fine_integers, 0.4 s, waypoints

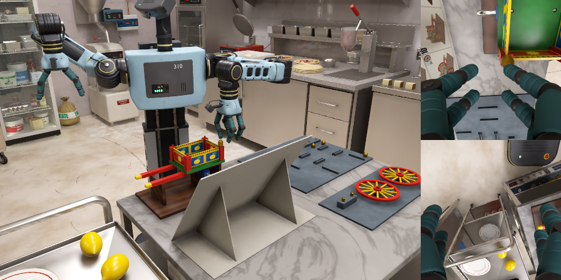R 263 -395 365, 0 0 -100, 0 100 0, 112, tips 19 -66 131, 19 66 131, -19 66 131, -19 -66 131. L 455 136 213, 0 0 -100, -95 -30 0, 29, tips 19 22 131, 19 -23 131, -19 -22 131, -19 22 131. Base. Camera 1523 -227 645, -90 25 -37, 28 96 -2
26345,-39503,36452,14,-31399,-44,11170,1858,-6585,13116,1857,6571,13121,-1857,6571,13121,-1857,-6570,13121,45529,13643,21258,-25368,18526,20,2870,1885,2235,13133,1857,-2255,13118,-1857,-2240,13145,-1857,2209,13100,0,0,0

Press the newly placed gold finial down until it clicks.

26358,-39530,36437,22,-31410,-43,11170,1858,-6583,13116,1857,6567,13122,-1857,6567,13122,-1857,-6567,13122,45507,13573,19841,-25306,18492,175,2851,1885,2229,13136,1857,-2232,13116,-1857,-2211,13097,-1857,2244,13108,7,-72,-8
